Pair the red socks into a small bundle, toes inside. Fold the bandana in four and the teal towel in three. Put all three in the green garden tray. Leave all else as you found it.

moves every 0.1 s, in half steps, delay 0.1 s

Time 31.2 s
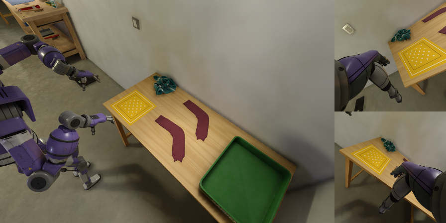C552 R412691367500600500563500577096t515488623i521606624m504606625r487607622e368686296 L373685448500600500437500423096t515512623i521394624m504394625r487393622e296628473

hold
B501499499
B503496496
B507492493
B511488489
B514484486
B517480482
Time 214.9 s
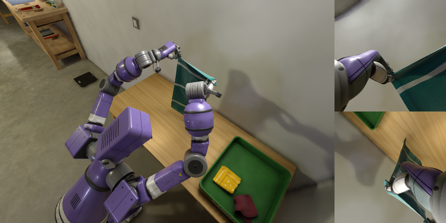C552 R562627398555493583500600508000t521543624i516555626m504544624r487547622e534655306 L519620444560564548449577460000t513461625i521448626m505449626r487453622e420656414

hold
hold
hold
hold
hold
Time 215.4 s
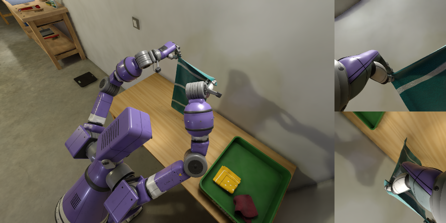C552 R562627398555493583500600508000t521543624i516555626m504544624r487547622e534655306 L519620444560564548449577460000t513461625i521448626m505449626r487453622e420656414

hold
R534506531505500496500 L530506533500496500500
R562514559508500493500 L559512564500494500500
R569528567509502496500 L568526569500494500500
R551534549507502495500 L550530552500494500500
R522540523 L521538524500494500500e515512501
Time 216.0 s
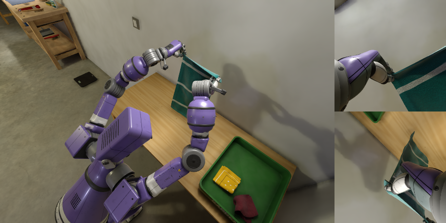C552 R571630408555489583503599512000t521543624i516555626m504544624r487547622e533657313 L528622453559565549450576459000t513461625i521448626m505449626r487453622e429657411

R501550498500502500500 L498550499499496502500e483522520
R480562474496502503500e536534456 L473562477e451534538
R460572455493500505500e541536438 L456574459496500503500e432540544
R446574443493500505500e537534432 L444576447496500503500
R443572437492500507500e531534435 L440576442495500504500
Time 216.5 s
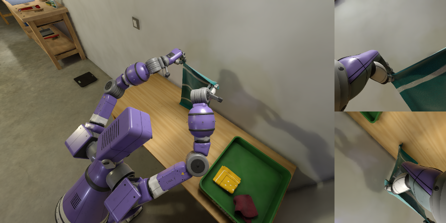C552 R570644407555490583503599511000t521543624i516555626m504544624r487547622e539665307 L527636452557566550451575456000t513461625i521448626m505449626r487453622e424663417

R441568436493500505500 L439572439495500506500
R441566436491500504500 L437568439495500506500
R437564434493500505500 L434568437494500508500
R437562434493500505500 L435564438494500508500e448516509
R443558439493500505500 L442562443495500506500e453510505
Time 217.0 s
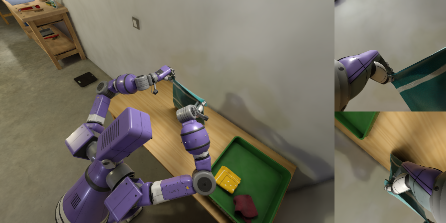C552 R554661390555497583499600504000t521543624i516555626m504544624r487547622e546673292 L511654435554570547448572454000t513461625i521448626m505449626r487453622e408672423

R455552452494500504500 L453556456497498505500
R477544475495500504500 L475546478497498505500
R503532499495500504500 L499534502
R532520530 L529520531499500502500
R553512554 L550514552501500498500
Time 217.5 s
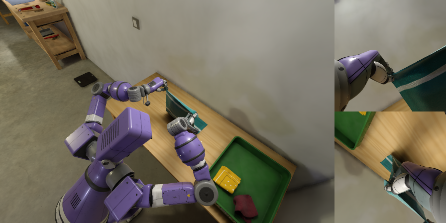C552 R545674381555503583496600499000t521543624i516555626m504544624r487547622e547677285 L503667426551573546446569452000t513461625i521448626m505449626r487453622e400675424

R564518564499500502500 L561518565
R567530566497500501500e498510539 L564528569500500500500e536516500
R561546561496500503500 L559546564498500504500e534516499
R558560559496500503500 L555562560495500504500e534524499
R555574555494500504500 L552576556495500506500e534530499
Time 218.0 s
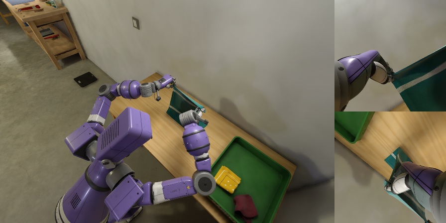C552 R560680396555506583494600497000t521543624i516555626m504544624r487547622e547680294 L517673442551573545445568452000t513461625i521448626m505449626r487453622e409679424

R554582552494500504500 L552582556495500506500
R552586552493500505500 L550586555494500508500
R552584552493500505500 L550586555494500508500
R552586552491500504500 L550588555494500508500
R546580546494500504500 L546582551494498508500e550522485
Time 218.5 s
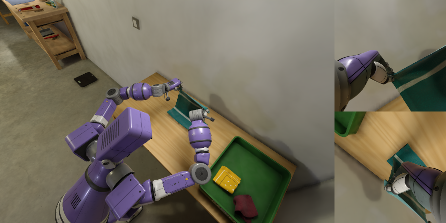C552 R574701411554514583489599490000t522544624i516555626m504544624r487547622e545688306 L531694456546579540441561448000t513461625i521448626m505449626r487453622e420688424

R530552529 L530554533
R513520509498502499500
L499502502
L497500501500500500500
hold
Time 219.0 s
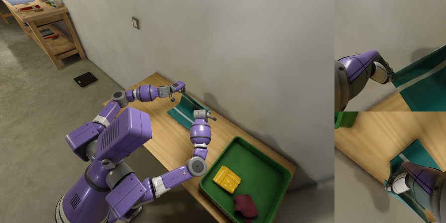C552 R580712417554518582488598487000t522544624i516555626m504544624r487547622e542692313 L537705462543582538439558446000t513461625i521448626m505449626r487453622e427691421

hold
hold
hold
hold
hold
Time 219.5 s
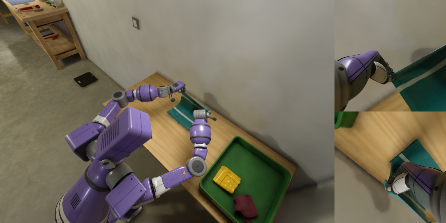C552 R580712417554518582488598487000t522544624i516555626m504544624r487547622e542692313 L537705462543582538439557446000t513461625i521448626m505449626r487453622e427691421

R478520477496500503500 L475528478499500502500
R456542455493500505500 L453556456
R445554440490500506500 L440572442496500503500
R445552440489500508500e517514450 L441570440495500504500e442530513
R444550442486502511500e512508459 L441568440495500504500e446526508
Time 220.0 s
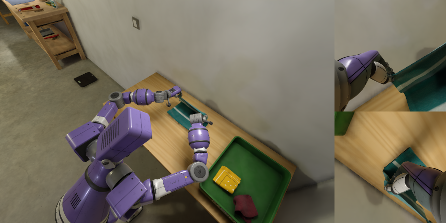C552 R573719410554522581486597483000t522544624i516555626m504544624r487547622e545695306 L530714455542583537438556445000t513461625i521448626m505449626r487453622e419696424

R445548445486506511500 L442566441495500506500e450526506
R451544450483508511500 L448564448495500506500e461524502
R459546457482508513500 L455562457496500507500
R472542472482510513500 L467558467497500505500
R481538481483510511500t497523489m500496498 L477556479496500503500
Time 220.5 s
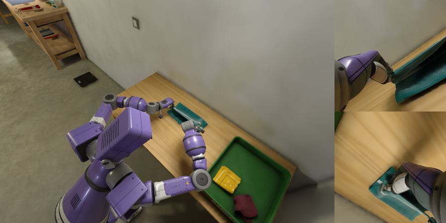C552 R560731396554538575476592471000t522544624i516555626m504544623r487547622e547697299 L516731441539586534436552443000t513461625i521448626m505449626r487453622e407703425

R491522491489506508500t496515493i504486495m500502500r500505501 L489538490t504481492i499511495m499503497r500495500
Rt494498499i504498498m499511502r499514501 Lt503498498i500497499m499492499r500490500
R503498499499502502500t493486500i503510500m500515501r499516500 Lt502511500i500487500m499489499r499479502
Rt491484501i502513500m500519502r501511499 Lt502514500i500484500m500486500r500484501
R499496502t493485501i502511499m501514501r501508499 Lt501515500i500486499m500489500r500490499
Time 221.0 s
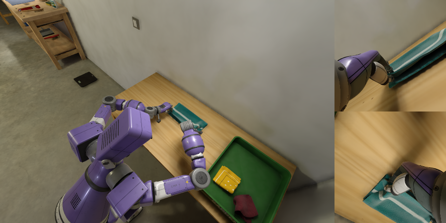C552 R558737393556547569469588465000t520540624i520557626m504553625r487558622e546698300 L513738438538586533435550443003t514462624i521444626m504443625r487443622e405707424

R499496502t498494500i501504499m500508500 Lt500507500i500494499m500494500r501497498
R501496503t500499500i500499499m500502500 Li500500499m500498500
R498494499499500502500 L497496496499500502500
R483480485495504509500t501501500 L486478484498500504500
R468464470490508515500t501498500i500502500m500503500r500503500 L474456471495500504500t500505500i500497500m500497500r500496500
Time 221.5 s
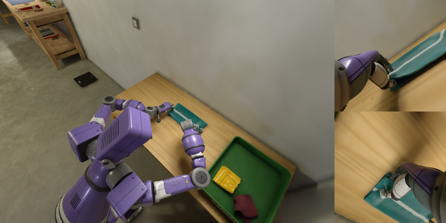C552 R558736394555548568468588464023t514527624i521566625m504566625r487566621e546697301 L513738438537587533435550442027t515474624i521432625m504432625r488432621e405707425

R466458469493512519500t500492500i500508500m500508500r500509500 L471448469495498506500t500509500i500491500m500491500r500491500
R474464476498516521500t500486500i500514500m500514500r500512500 L477458475495498506500t500513500i500486500m500486500r500488500e495468504
R485470486504520522500t500484500i500516500m500516500r500516500 L487466482495496506500t500513500i500486500m500486500r500487500
R490472493510522521500 L493472487495496506500r500491500
R493472496512522520500 L495474488495496506500
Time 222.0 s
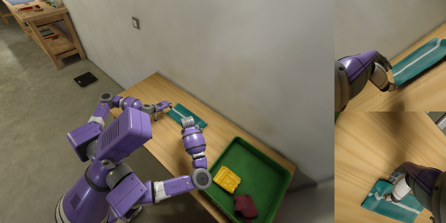C552 R551727387554559560450580467047t515516624i521578625m504579626r487578621e547694300 L507728431533590530434544439052t515486624i521420625m504420625r488420622e403700426

R495472497514522521500 L494476490495496506500
R495474497514524521500t500499500e503492486 L496476491495496506500
R495476497514522521500 L496478491495498504500
R496484498509514514500 L498486495498498504500
L499496497
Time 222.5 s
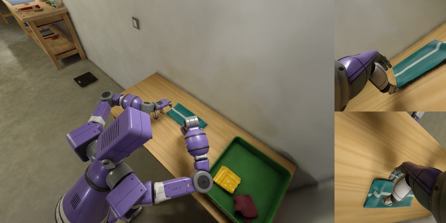C552 R549720386555562556431572488060t515509624i521584625m504585625r487585621e547692296 L506721428528592526434538435060t515491624i521416625m504416625r488416622e405696426

R501500503500500500500
hold
R500500500502502501500
R498498499506510510500 L501498498
R497498501511520517500 L502498496497500501500
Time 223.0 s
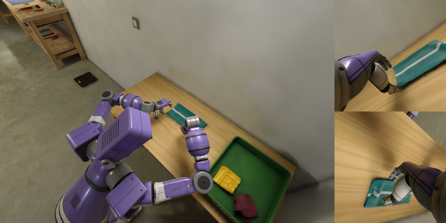C552 R549719386555562556429570492060t515509624i521584625m504585625r487585621e548693296 L506721428526593526434537435060t515491624i521416625m504415625r488416622e406695426

R499498502515526523500 L504498497
R499500502517526524500 L504498497499498502500
R499498502517526524500 L505498496499498502500
R497498501517526524500
R497498501517528524500 L502498496497500501500
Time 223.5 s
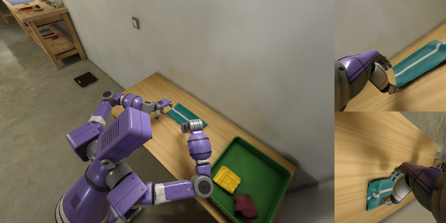C552 R549719386554566552418555515060t515509624i521584625m504585625r487585621e548696292 L506720427525593525434536434060t515491624i521416625m504415625r488416622e407695426

R497498501517526524500 L503498495498498504500
R500498500517526524500 L505498496498498504500
R500498500515526523500 L505500496
R499500502515526523500 L502498496497500501500
R499498502517526524500 L502498496
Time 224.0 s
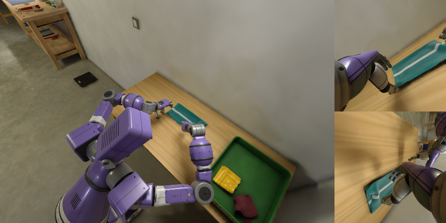C552 R548718386551571549415531543060t515509624i521584625m504585625r487585621e548700287 L507720426523594524434533433060t515491624i521416625m504415625r488416622e410694425

R497498501517526524500e499508475 L504498497499498502500
R499498502515526523500 L504498497499498502500
R499500502515528523500 L502498496499498502500
R499500502513528523500 L502500496
R497500501512530520500
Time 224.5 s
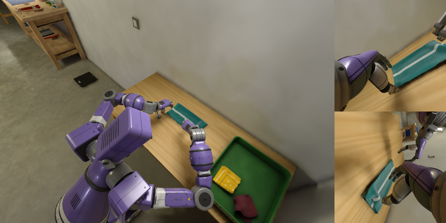C552 R548718387547575547425506565060t515509624i521584625m504585625r487585621e548703281 L508719425522595523434532431060t515491624i521416625m504415625r488416622e411694425

R497500501511532519500
R498500504510532521500
R498500504508532520500
R498500504509534518500
R498500504509534518500
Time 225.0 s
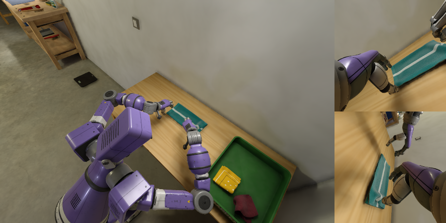C552 R547718387545579541447487584060t515509624i521584625m504585625r487585621e548706279 L508719425522595523435531431060t515491624i521416625m504415625r488416622e412694425

R498502504508534520500
R499500502508534520500
R499500502508532520500
R498502504508532520500
R500502504508534520500
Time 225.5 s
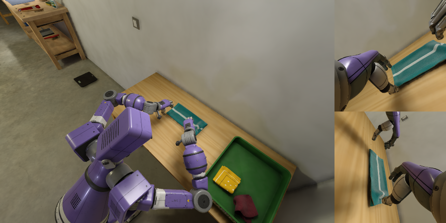C552 R547719387542584533478474594060t515509624i521584625m504585625r487585621e547709280 L508719425522595523435531431060t515491624i521416625m504415625r488416622e412694425

R498500504508534520500
R499500502507534517500e499502520
R499500502507534517500
R499500502508532520500
R499502502508532520500
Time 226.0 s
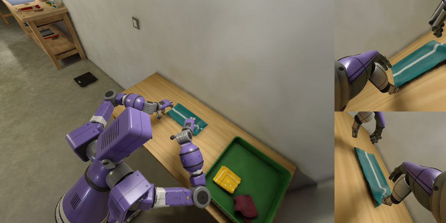C552 R546719388537589527512467593060t515509624i521584625m504585625r487585621e547711285 L508720425522595523435531431060t515491624i521416625m504415625r488416622e412694425

R501502503506534519500
R500500504506534519500
R498500504509534518500
R499502502509534518500
R500502500507532517500
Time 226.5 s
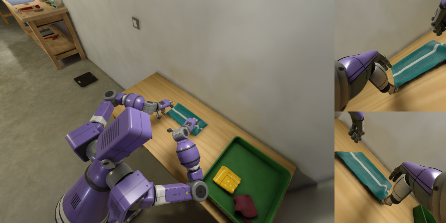C552 R546719389528593523546466582060t515509624i521584625m504585625r487585621e545714292 L508719425522595523435531431060t515491624i521416625m504415625r488416622e412694425

R501500503507530517500
R499500502503520511500
hold
R500500500
R500500500500500500500
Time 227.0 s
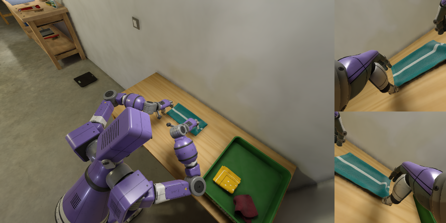C552 R546720389521595522566469569060t515509624i521584625m504585625r487585621e544715297 L508719425522595523435531431060t515491624i521416625m504415625r488416622e412694425

hold
R503504504499500502500t500498500i500502500m500502500r500502500 L504504502497500501500t500502500i500498500m500498500r500498500
R512526524495502506500 L522526514493496505500
R523550548490506511500 L540550527487492511500r500498500e545510492
R528564555487506511500 L546562533486490513500e548512489
R525560549489506512500 L542558528488492510500
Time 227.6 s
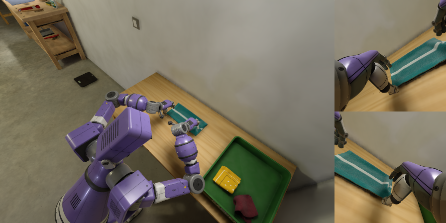C552 R548725393518597518568474569063t515508624i521586625m504586625r487586621e542716302 L512725427517597518435525428064t515493624i521414625m504414625r488414622e416695424

R517552533491504509500 L530552520492494507500
R510550523495504506500 L521550515495496506500
R509544514e495512504 L513544509
R504536506 L505538503500498500500
R502522501 L500522500
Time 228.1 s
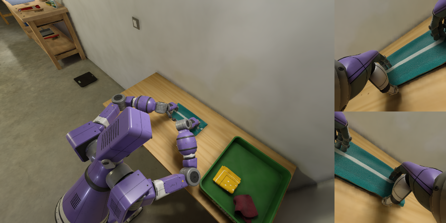C552 R552739402511599511572485567063t515508624i521586625m504586625r487587621e539719309 L519739432509599512437515423064t515493624i521414625m504414625r488413622e424700422

R500508500
hold
hold
R500504500t500505500i500494500m500495500r500495500 L500504500t500495500i500506500m500505500r500505500
R500506500
Rm500495500r500495500 Li500506500r500505500
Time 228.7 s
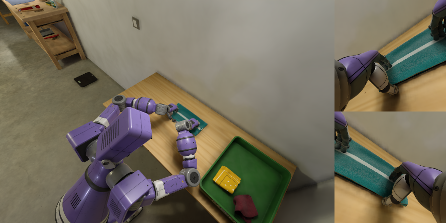C552 R552741402511599511572484567060t515508624i521583625m504585626r487584621e539720308 L519741432510599512438516423061t515492624i521416625m504415625r488416622e424701422

Rt500505500i500495500m500495500r500495500 L501504503t500495500i500505500m500505500r500505500
Ri500495500m500495500r500495500 Lt500495500i500505500m500505500r500505500
Rt500505500i500495500m500495500r500495500 Li500505500r500505500
Rt500505500i500495500m500494500r500495500 L500504500t500495500i500505500m500505500r500505500
Rt500505500i500495500m500494500r500495500 Li500504500m500505500r500505500
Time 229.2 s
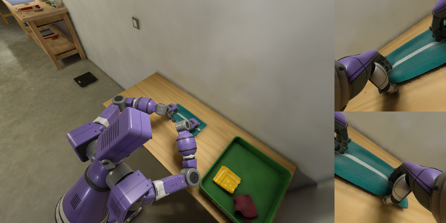C552 R552741402511599511572484567050t515512624i521577625m504578626r487577621e539720308 L519741432510599512438516423049t515487624i521423625m504422625r488423622e424702422

Rt500505500i500495500m500494500r500495500 Lt500495500i500504500m500505500r500505500
Rt500505500i500495500m500494499r500495500 Lt500495500i500504500m500505500r500505500
Rt500505500i500495500m500494499r500495500 Li500504500m500505500r500505500
Rt500505500i500495500m500494500r500495500 L500504500t500496500i500504500m500505500r500505500
Rt500505500i500495500r500495500 Lt500496500i500504500m500505500r500505500
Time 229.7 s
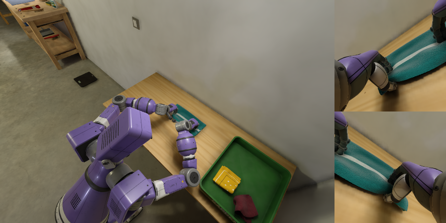C552 R552741402512599511572484567037t515518624i521570625m504571625r487569621e539720308 L519741432510599512438516423038t515481624i521428625m504428625r488430622e424702422

R499506497t500505500i500495500m500495500r500495500 L500506500t500495500i500504500m500505500r500505500
Rt500505500i500494500m500494500r500495500 Lt500495500i500504500m500505500r500505500
Rt500505500i500494500m500494500r500495500 Lt500495500i500504500m500505500r500506500
R500506500t500506500i500494500m500494500r500495500 L498506499t500495500i500505500m500505500r500506500
R500508500497500501500t500506500i500493500m500493500r500495500 Lt500495500i500505500m500505500r500506500
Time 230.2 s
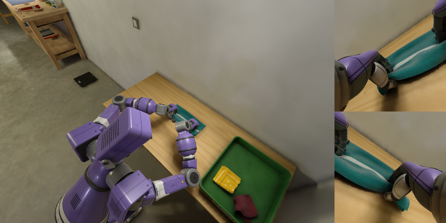C552 R552741402512599512572483567026t515523625i521564626m504565626r487562622e539720308 L519741432510599513438516423026t515475624i521433625m504434625r487437622e424702422

Rt500507499i500493499m500493499r500495500 Lt500495500i500505500m500505500r500506499
Rt500507499i500492499m500493499r500495500 Lt500495500i500505500m500506500r500506499
Rt500508499i500491499m500498499r500495500 Lt500495500i500506500m500506500r500506499
Rt500506499i500495499m500497499r500495500 L498508499t500494500i500506500m500506500r500505500
Rt501517495i499490496m501494497r500495500 Lt500493499i500507499m500502499r500505500
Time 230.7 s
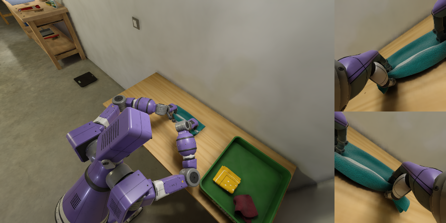C552 R552741402512599512572483567018t515527625i521559627m504561626r487556622e539720308 L519741432510599513438517423017t515470625i521439626m504439626r487444622e424702422

Rt502527491i499484493m501490496 Lt500492499i500508499r500505500
Rt503529489i499483493m501490496 Lt500495499i500504499m501503499r500502500
Lt501486496i499509497m501506499
Lt502476491i499515494m501509497r500501499
Rt503526491 Lt503470488i498518493m500510496
Rm500491497r500498499
Rm500490497r500497499 Lt502474489
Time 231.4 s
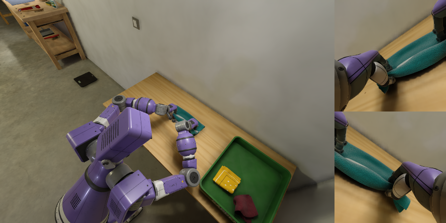C552 R552741402512599511572483567012t515531624i521557626m504559625r487553623e539720308 L519741432511599513438517423008t516465624i521442626m504442625r487448622e424702422

Rt503527490i498483493
Lt503474489
Rr501497499 Lr501501500
R501508498m501490496 L498508504
R504486502504500497500 L502486505504500497500e496488503
R507454504509500491500 L504456509511500492500e494480504
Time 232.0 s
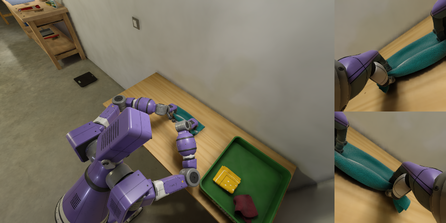C552 R552740402513598512572482568011t514531624i519557625m504558626r487552622e539720308 L520740432511598514438518424006t515464624i520443626m503443625r488448622e424701422

R508430506513502484500 L506432510515500488500r500501500e494474504
R508424506514502485500 L505424507516500486500e496474503
R504448505510500489500i501482493 L504446505512500490500e496480503
R504478502 L503478504
Rm500490495
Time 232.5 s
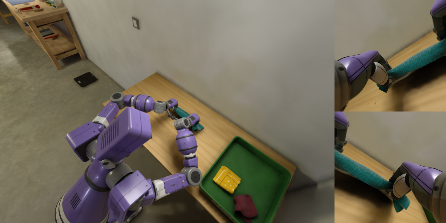C552 R554726404522595521569469565011t514532624i519558626m505558626r487552622e540716308 L521726434520595524440531426006t515463624i520442626m503443625r488448622e423696423

Rr500497499
hold
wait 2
R506462505505500494500 L501462498507498495500
R510422512511498488500 L501422498513496489500
R512400515515496483500 L501400498515494488500i500517493e503460499
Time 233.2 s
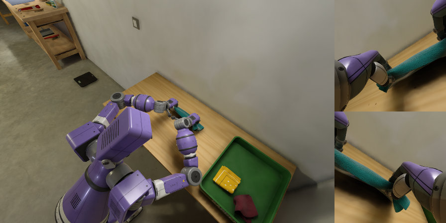C552 R554724405523595522569468565011t515532624i520558626m504558626r487552622e540715309 L521724434520595525441533427006t515463624i520442626m503443625r488448622e423695423

R511406517514496485500t503526490 L501406498515496488500e504456497
R513408518514496485500 L504408497517496489500
R511406517514496485500 L503408499517496489500
R512404515516496486500e504460509 L504406497515496488500
R512410515514496485500 L503412499515496488500
